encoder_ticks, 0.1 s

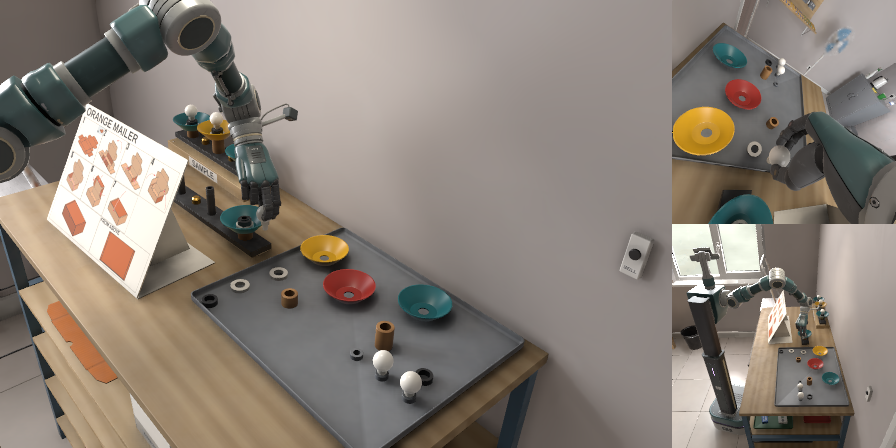R joints 1 121 -57 92 -64 76 -23, 139 -624 149, -1 1 -100, -100 5 1, 28, tips 15 24 124, 24 67 125, 6 68 125, -10 42 56, -22 41 51. Torso joints 788. Base. Camera -910 -245 787, 76 -39 -52, -44 -90 3
2058,3428,1395,3098,1322,2917,1788,28,15,24,124,24,67,125,6,68,125,-10,42,56,-22,41,51,788,0,0,2048

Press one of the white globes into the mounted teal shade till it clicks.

1996,3384,1544,3072,1274,2980,1814,13,16,46,118,22,56,122,5,57,121,-10,42,56,-21,40,52,788,0,0,2048
